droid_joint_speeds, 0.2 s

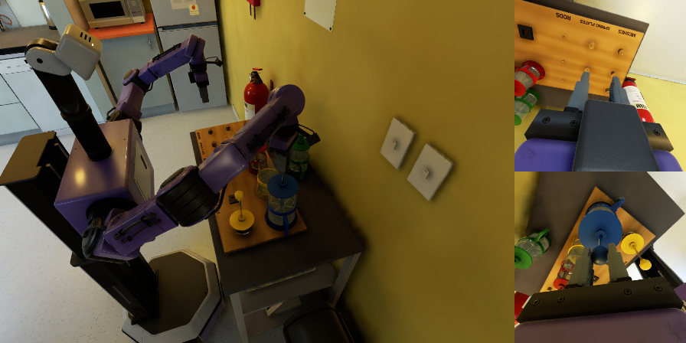R joints 133 22 59 73 94 112 49, 551 -131 272, 1 0 -100, -70 -71 0, 26. L joints 128 84 83 112 -6 -157 -78, 386 400 248, 0 0 -100, -4 100 0, 35. Torso joints 666. Base. Camera 322 -675 818, 18 69 -70, 96 -29 -3

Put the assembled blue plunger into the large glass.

[-0.15, 0.09, 0.01, 0.18, -0.03, -0.26, 0.20, 0.76, 0.00, 0.00, 0.00, 0.00, 0.00, 0.00, 0.00, 0.62, 0.000, 0.000, 0.000, 0.00]
